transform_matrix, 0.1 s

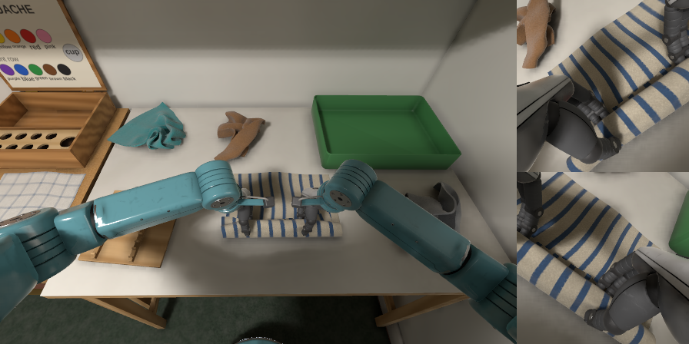R 418 -113 29, -35 16 -92, 94 1 -35, 24, tips 15 28 124, 21 67 125, 4 68 125. L 417 28 29, -35 -15 -92, -93 -1 36, 27, tips 15 -28 124, 21 -68 125, 4 -72 125. Base. Head 0 52. Camera 137 0 596, 62 0 -78, 0 -100 0
right matrix: 0.047 0.935 -0.351 0.418 0.988 0.009 0.156 -0.113 0.149 -0.354 -0.923 0.029; gripper: 0.024; thumb: 0.015 0.028 0.124; index: 0.021 0.067 0.125; middle: 0.004 0.068 0.125
left matrix: 0.061 -0.934 -0.353 0.417 -0.988 -0.007 -0.152 0.028 0.140 0.358 -0.923 0.029; gripper: 0.027; thumb: 0.015 -0.028 0.124; index: 0.021 -0.068 0.125; middle: 0.004 -0.072 0.125
base: 0.000 0.000 0.000
head: 0.000 0.901

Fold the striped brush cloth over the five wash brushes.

right matrix: 0.061 0.897 -0.438 0.417 0.988 0.009 0.156 -0.113 0.144 -0.442 -0.885 0.031; gripper: 0.021; thumb: 0.015 0.030 0.124; index: 0.021 0.066 0.125; middle: 0.004 0.067 0.125
left matrix: 0.073 -0.896 -0.439 0.416 -0.988 -0.006 -0.152 0.028 0.134 0.445 -0.886 0.030; gripper: 0.023; thumb: 0.015 -0.030 0.124; index: 0.021 -0.066 0.125; middle: 0.004 -0.071 0.125
